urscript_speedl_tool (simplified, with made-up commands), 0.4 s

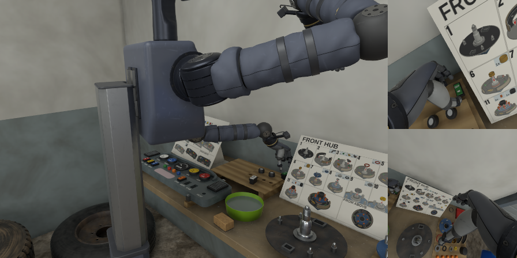R 388 54 861, 0 100 0, 91 0 41, 96, tips 15 -12 123, 21 106 124, 4 106 125, -13 107 122, -28 104 102. L 421 531 1209, 13 98 -17, -78 -1 -63, 32, tips 15 -14 124, 15 -79 125, 6 -44 75, -10 -40 66, -21 -39 60. Base. Camera 1492, -1 27 96, 100 3 0

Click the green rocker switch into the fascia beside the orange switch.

right: speedl(in_tool([0.000, 0.000, 0.000, 0.00, 0.00, 0.00]), a=5)
right: rq_move(0)
right: set_thumb([0.000, 0.000, 0.000])
right: set_index([0.000, 0.000, 0.000])
right: set_middle([0.000, 0.000, 0.000])
right: set_ring([0.000, 0.000, 0.000])
right: set_little([0.000, 0.000, 0.000])
left: speedl(in_tool([0.001, -0.001, 0.002, 0.00, -0.01, -0.01]), a=5)
left: rq_move(170)
left: set_thumb([0.000, 0.000, 0.000])
left: set_index([0.000, 0.000, 0.000])
left: set_middle([0.000, 0.000, 0.000])
left: set_ring([0.000, 0.000, 0.000])
left: set_little([0.000, 0.000, 0.000])
set_base([0.000, 0.000, 0.000])
